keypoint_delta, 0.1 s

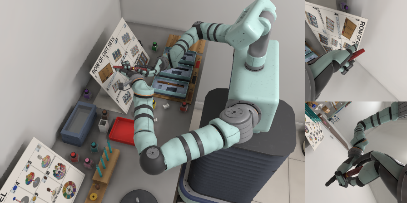R -62 836 813, -94 -29 -17, 26 -31 -91, 34, tips 13 16 105, 20 63 106, 6 63 105. L -123 785 839, -26 -62 74, 28 -79 -55, 0, tips 54 -80 67, 19 -38 47, 4 -37 45. Base. Camera 1142, 0 79 61, 100 0 0

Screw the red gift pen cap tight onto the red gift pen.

R500499501499499503501501493t500500500i500500500m500500500 L502488494486531520487535514t499500500i500498500m500497500 B500500500
